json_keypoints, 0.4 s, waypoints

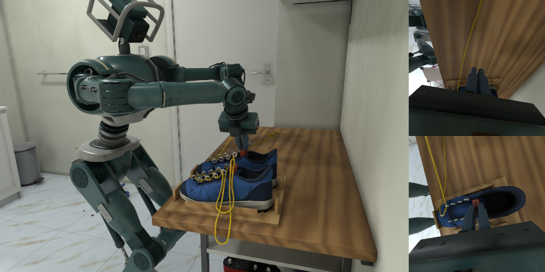R 528 -104 139, 1 48 -88, 100 0 1, 8. L 434 164 146, 21 -23 -95, 98 1 21, 4. Base. Camera 802 -1015 435, -39 88 -27, 92 40 -3
{"right": {"points": [526.9, -161.8, 244.8, 513.6, -104.3, 139.4, 541.9, -104.4, 139.6]}, "left": {"points": [409.3, 191.9, 260.4, 446.0, 163.8, 149.0, 422.4, 163.7, 143.9]}, "base": [0.0, 0.0, 0.000]}

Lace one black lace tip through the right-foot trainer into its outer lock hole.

{"right": {"points": [527.0, -161.0, 233.2, 512.3, -104.6, 127.2, 541.5, -104.6, 127.2]}, "left": {"points": [410.7, 238.0, 265.9, 445.2, 211.2, 153.7, 425.4, 211.1, 149.5]}, "base": [0.0, -0.1, 0.000]}
